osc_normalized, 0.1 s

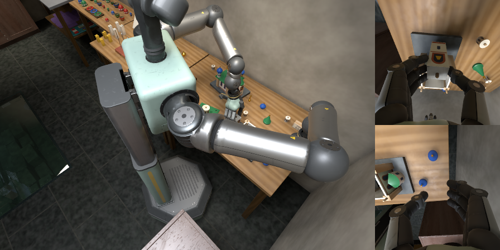R 524 -322 972, 0 0 -100, 36 -93 0, 39, tips 0 -29 145, 23 27 147, 0 28 147, -23 28 146. L 411 -20 933, 9 -24 -97, 93 38 0, 36, tips 0 27 145, 23 -26 146, 0 -27 146, -23 -25 147. Base. Camera -33 -574 1865, 16 54 -82, 93 -36 -5

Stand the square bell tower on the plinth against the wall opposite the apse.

[0.000, 0.000, 0.000, 0.000, 0.000, 0.000, 0.37, 0.000, 0.000, 0.000, 0.000, 0.000, 0.000, 0.000, 0.000, 0.000, 0.000, 0.000, 0.000, -0.002, -0.006, -0.013, -0.006, -0.006, 0.014, 0.67, 0.000, 0.000, 0.000, 0.000, 0.000, 0.000, 0.000, 0.000, 0.000, 0.000, 0.000, 0.000, 0.000, 0.000, 0.000]
